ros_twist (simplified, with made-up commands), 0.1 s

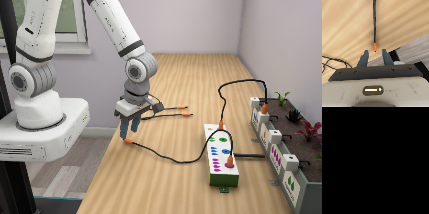R 385 -82 46, -23 14 -96, -52 -85 0, 40. Base. Camera 544 -823 464, -7 91 -41, 100 8 0

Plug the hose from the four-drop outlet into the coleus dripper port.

twist: {linear: {x: 0.002, y: -0.001, z: -0.019}, angular: {x: -0.05, y: -0.06, z: -0.09}}
gripper: {position: 0.032}
cmd_vel: {linear: {x: 0.000, y: 0.000}, angular: {z: 0.00}}
